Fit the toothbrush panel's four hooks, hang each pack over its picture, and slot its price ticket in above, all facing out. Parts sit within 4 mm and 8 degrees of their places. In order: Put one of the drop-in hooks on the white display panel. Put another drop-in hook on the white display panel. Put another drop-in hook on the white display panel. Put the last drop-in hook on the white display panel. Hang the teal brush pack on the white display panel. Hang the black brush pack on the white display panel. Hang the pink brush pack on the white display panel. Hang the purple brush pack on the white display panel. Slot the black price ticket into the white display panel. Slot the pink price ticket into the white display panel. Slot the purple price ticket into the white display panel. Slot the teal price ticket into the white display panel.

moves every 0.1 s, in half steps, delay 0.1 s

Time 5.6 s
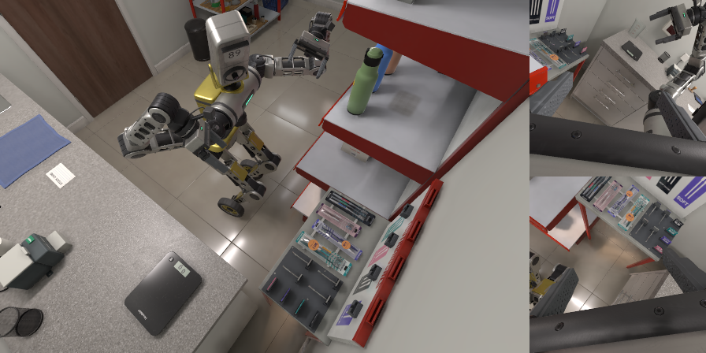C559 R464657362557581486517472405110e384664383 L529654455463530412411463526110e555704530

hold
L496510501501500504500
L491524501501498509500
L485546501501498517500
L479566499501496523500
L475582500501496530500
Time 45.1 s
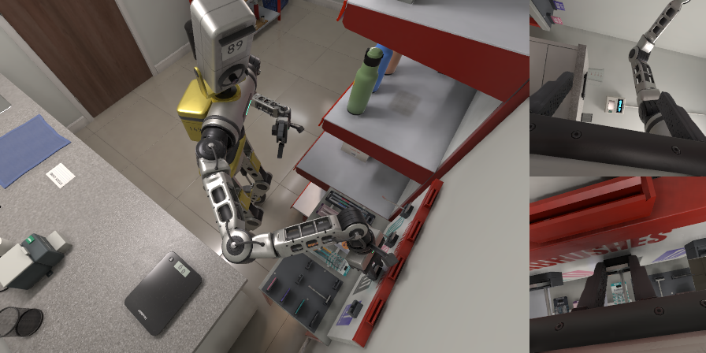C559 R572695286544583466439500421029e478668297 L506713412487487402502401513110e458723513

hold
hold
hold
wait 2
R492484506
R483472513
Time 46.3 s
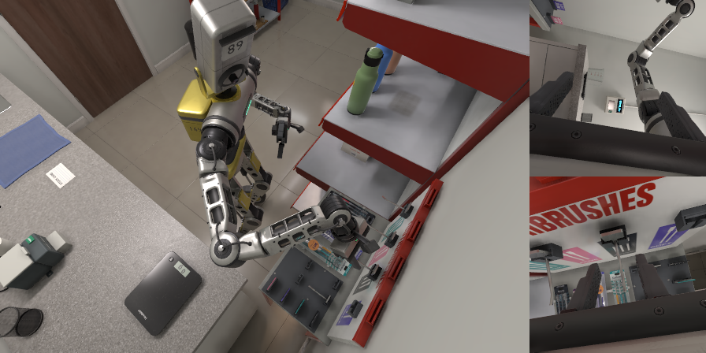C559 R558694296545582465439500421046e465667294 L506713412487487402502401513110e458723513

R430566528500500500500
R448582498
R469592473
R487594456500500500500
R495592446
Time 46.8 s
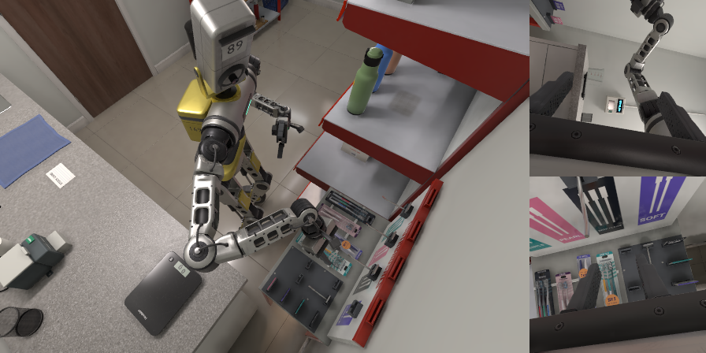C559 R544714297545582465439500421046e451667292 L506713412487487402502401513110e458723513

R498590442
R499590445499498497500
R500590448
R498590447
R501584452e520518502
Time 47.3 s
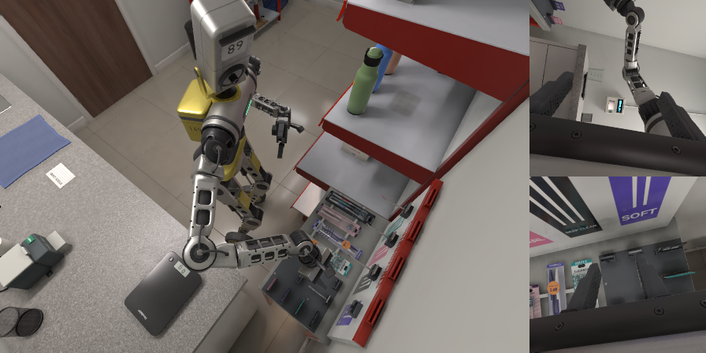C559 R544738282546581465439500421046e451671293 L506713412487487402502401513110e458723513

R502578461498500499500
R506556475
R506542489
R504520495
hold
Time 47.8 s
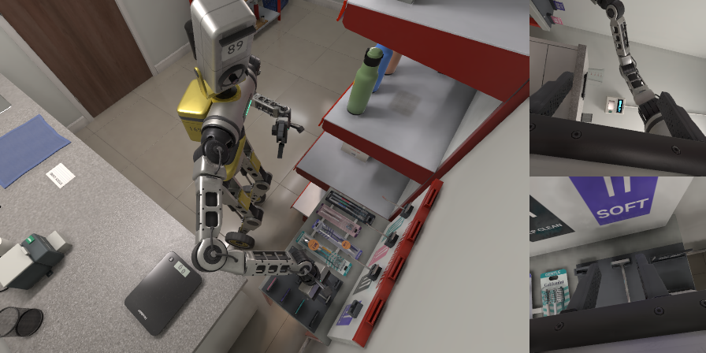C559 R545754275547581464439500421046e456676294 L506713412488487402502401513110e458723513

hold
hold
R503510499
R506524496501502498500
R509538492
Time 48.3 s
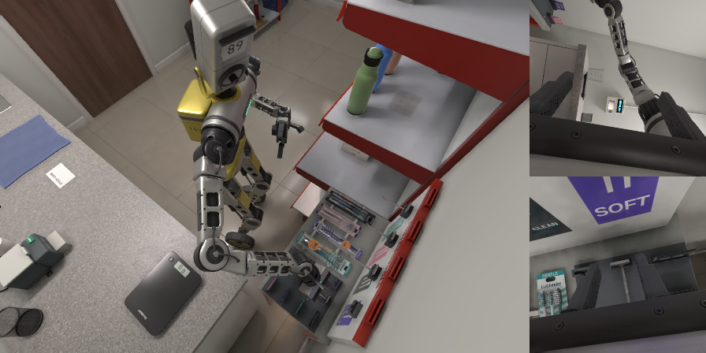C559 R546757274547581464439500421046e457677294 L506713412487487402502401513110e458723513

R511542493
R508538494
R506528496
R503514497
hold
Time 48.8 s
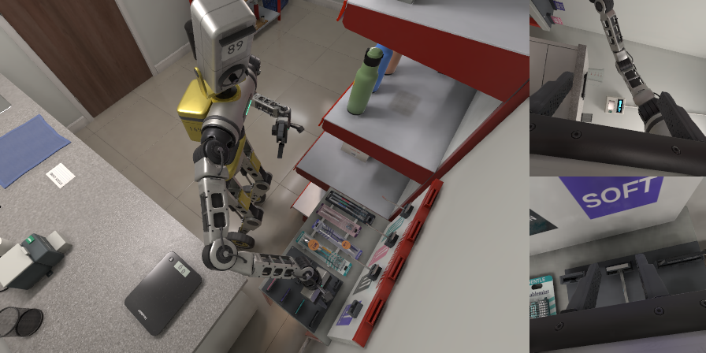C559 R548765273547580464439500421046e461682296 L506713412487487402502401513110e458723513

hold
R500500500500500500476
R500500500
hold
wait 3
R499482502500500500504
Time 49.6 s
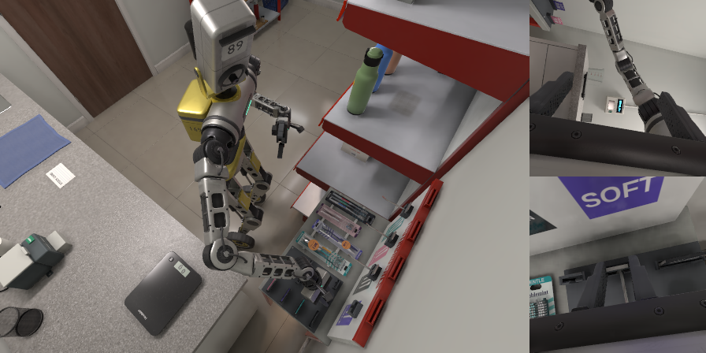C559 R548765273547580464439500421029e461682296 L506713412487487402502401513110e458723513

R499460502
R497434501
R496416499
R497400497
R497392497
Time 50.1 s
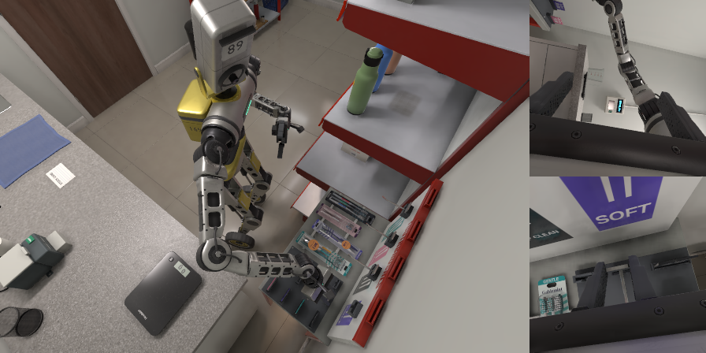C559 R547750273547580464438500421029e455674293 L506713412487487402502401513110e458723513

R497388495501500503500
R496390494
R496390494
R495390496
R495388496
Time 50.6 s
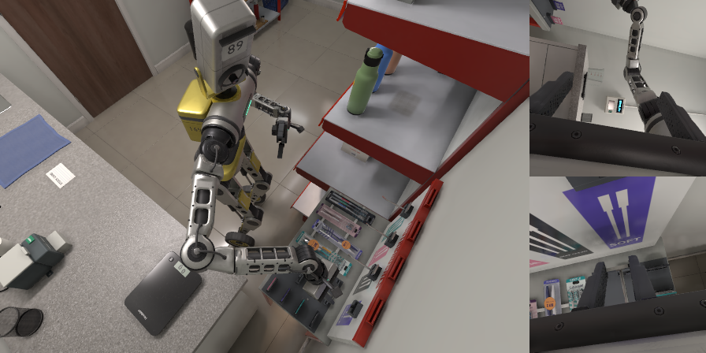C559 R546720272546581464439500421029e449665292 L506713412487487402502401513110e458723513

R497390495501498503500
R499390489
R507394485501500503500
R522414471
R536438461
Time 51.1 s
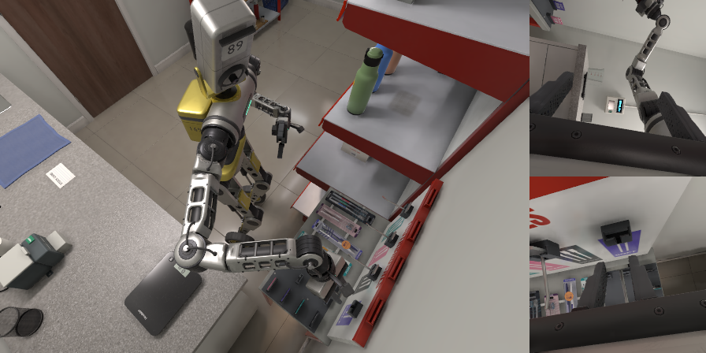C559 R546691269545582466439500421029e453663292 L506713412487487402502401513110e458723513

R538472462500500500500
R530498472
R518508485500500500500
hold
hold
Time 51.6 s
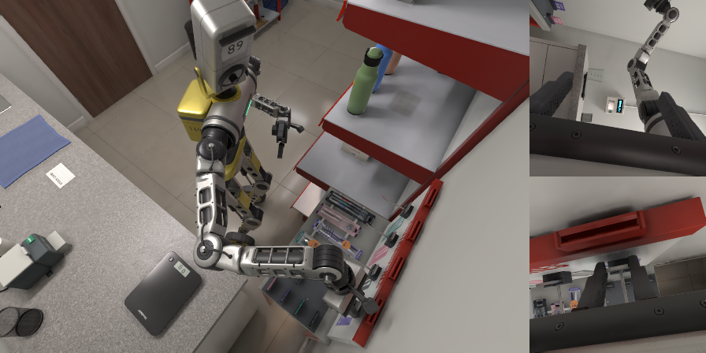C559 R553687262544583466439500421029e462664293 L506713412488487402502401513110e458723513

hold
R499504502499502502500e498494499
R501508503501502503500
R501512503
R500518500
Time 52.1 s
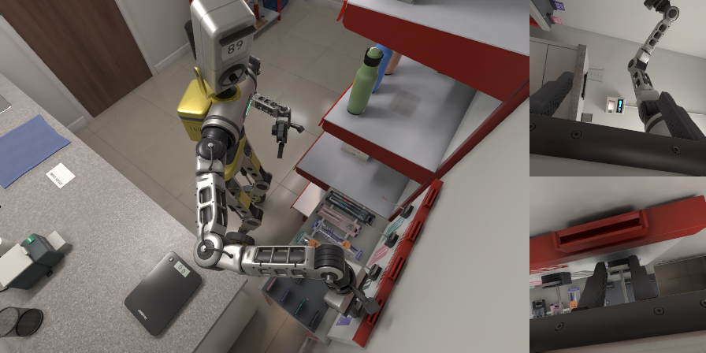C559 R554688262543583466439500421029e462663293 L506713412487487402502401513110e458723513

R498522499
R500524500
R500524500
R500522500
R500514500
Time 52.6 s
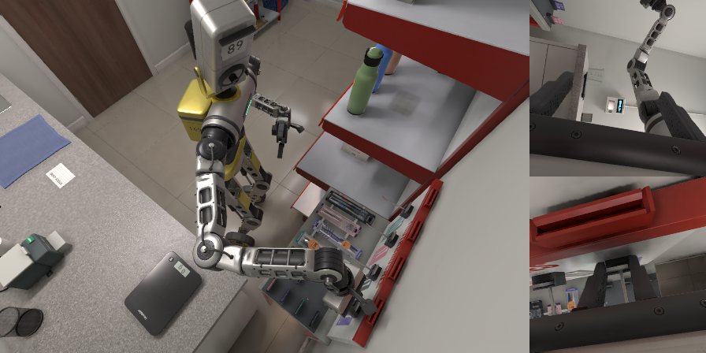C559 R553694262543584466439500421029e460665293 L506713412487487402502401513110e458723512

hold
hold
R500504500501500503517
hold
hold
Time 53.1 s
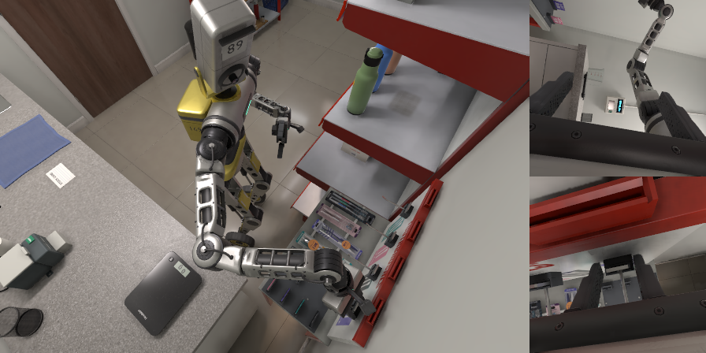C559 R554695262543584466438500421046e461665293 L506713412487487402502401513110e458723512

hold
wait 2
R492484506
R482472517500500500526
R462478538
R445496558501500503500
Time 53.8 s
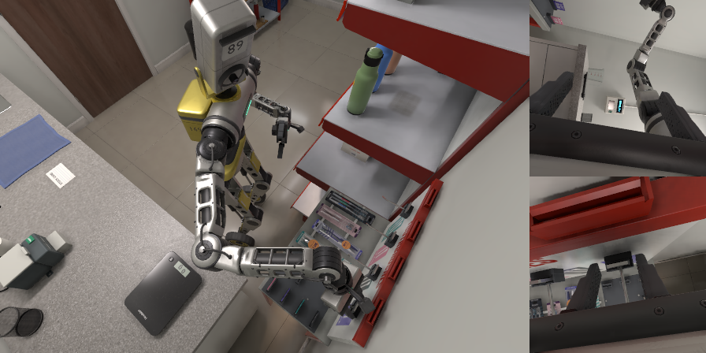C559 R551691265543584466439500421066e457663292 L506713412487487402502401513110e458723512

R435516571
R432530579503500503500
R440548581505500504500
R454560582
R477576577503498503500
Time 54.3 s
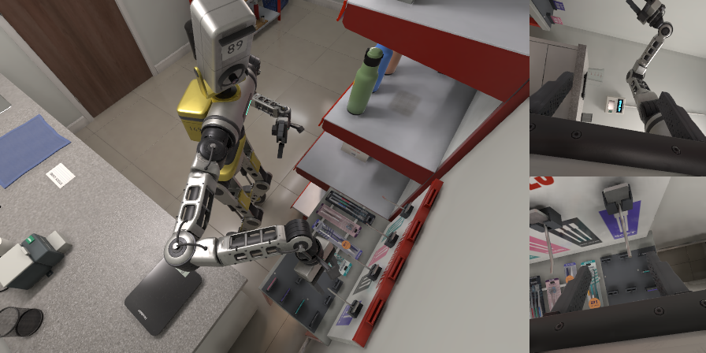C559 R535698284541585468438500421072e441660293 L506713412487487402502401513110e458723513

R498586569503498505500
R516594560
R524596554503500503500
R529596552
R533594547502500501500
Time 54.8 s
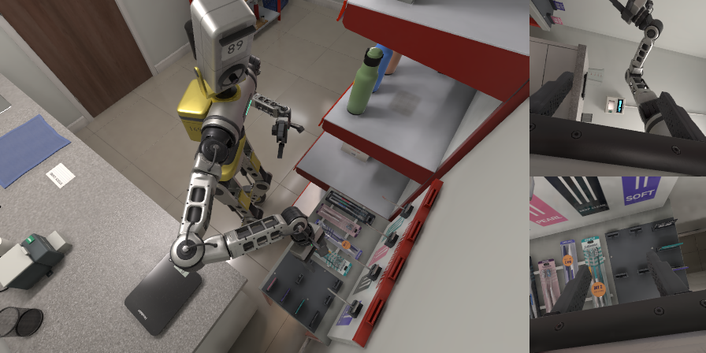C559 R537722301539587470439500421072e450667292 L506713412487487402502401513110e458723513

R541594541501500503500e567544507
R550592533503500503500
R560588522503500503500
R563588512503500503500
R561582505503498503500
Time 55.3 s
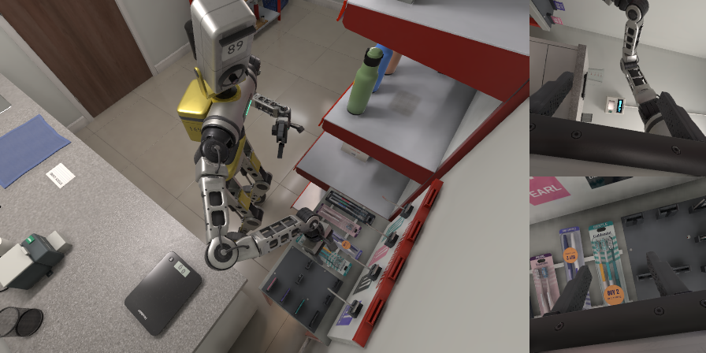C559 R550747310536589471439500421072e469680297 L506713412488487402502401513110e458723513

R554574503503498503500
R534560500
R518542497
R506520496500500500500
R501506498
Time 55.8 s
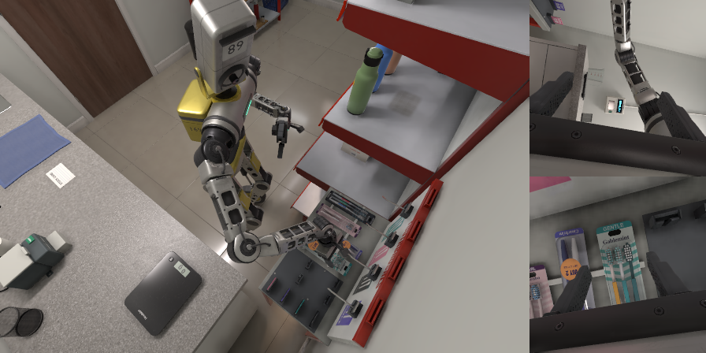C559 R560763310535590473439500421072e477688302 L506713412488487402502401513110e458723513

hold
R500500500
R501502498
R503512497
R505524497
R508536496
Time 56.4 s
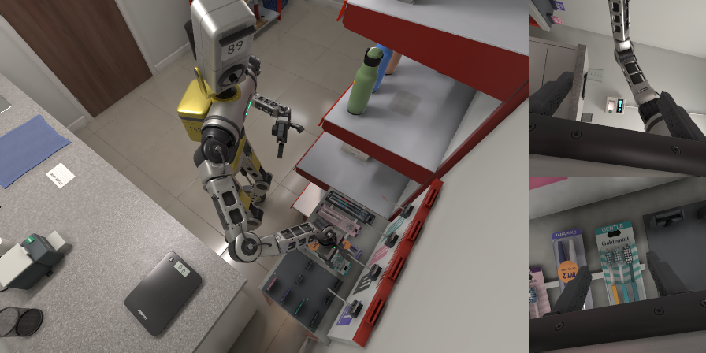C559 R560765310535590473439500421072e478689303 L506713412487487402502401513110e458723513

R508542494
R506540494
R503530497
R503514499
hold
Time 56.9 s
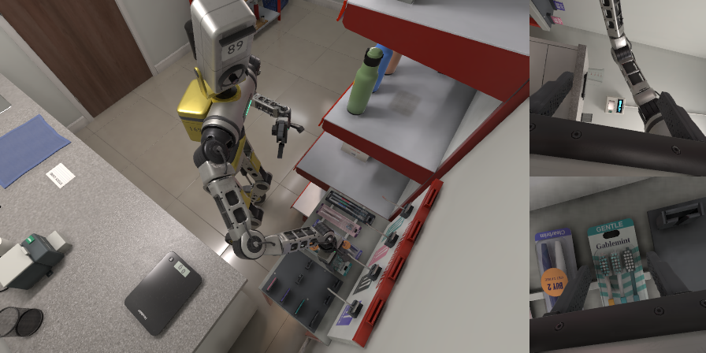C559 R562774309535590473439500420072e481693306 L506713412487487402502401513110e458723513

hold
R500500500500500500485
hold
hold
hold
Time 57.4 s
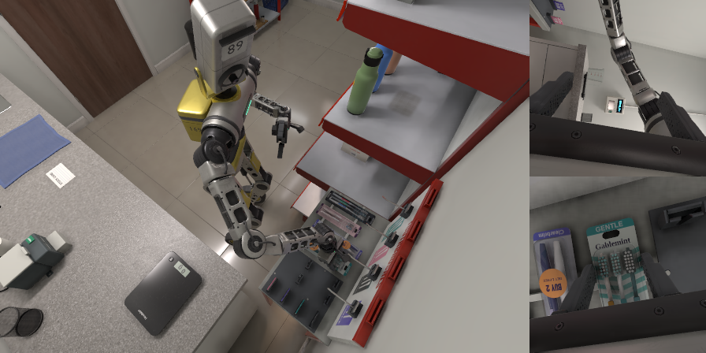C559 R562774309535590473439500420059e481693306 L506713412487487402502401513110e458723513

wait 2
R497482501497500495500
R494460506493502489500
R492444516487502483500
R493438527482500477500
R496438537479500474500
